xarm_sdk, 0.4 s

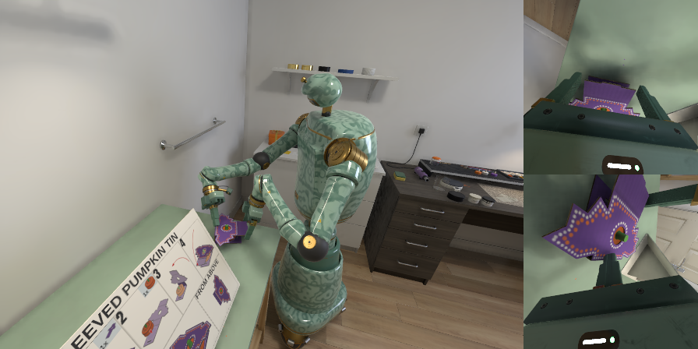R 525 160 56, -19 71 -68, -57 48 67, 0. L 401 174 42, 28 1 -96, -1 100 0, 99. Base. Camera 468 942 657, -13 -89 -43, -99 11 7
right.set_servo_cartesian([524.6, 160.1, 56.3, 135.4, 18.3, -147.4])
right.set_gripper_position(0)
left.set_servo_cartesian([400.9, 174.2, 42.2, 179.7, 16.0, -179.6])
left.set_gripper_position(767)
base.move(0.0, 0.0, 0.0)

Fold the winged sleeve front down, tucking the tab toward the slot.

right.set_servo_cartesian([523.8, 159.3, 44.1, 136.5, 17.6, -147.0])
left.set_servo_cartesian([402.3, 174.6, 41.3, 179.8, 15.8, -179.6])
left.set_gripper_position(675)
base.move(-0.2, 0.0, 0.0)
